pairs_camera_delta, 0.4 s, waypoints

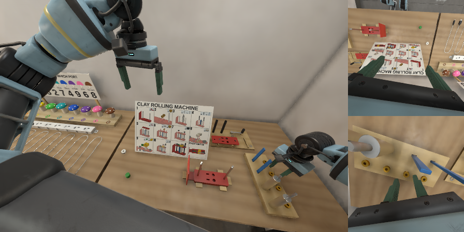R 477 248 535, 0 75 66, -40 -61 68, 36. L -104 -94 387, 0 76 65, -95 -20 24, 110. Base. Camera 616, 0 -76 -65

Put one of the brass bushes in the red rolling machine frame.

R: position x=-1 y=+24 z=+22 | L: rotation rx=+0.1 ry=+0.0 rz=+0.0 | base forward=-1 left=+0 turn_left=+0.0
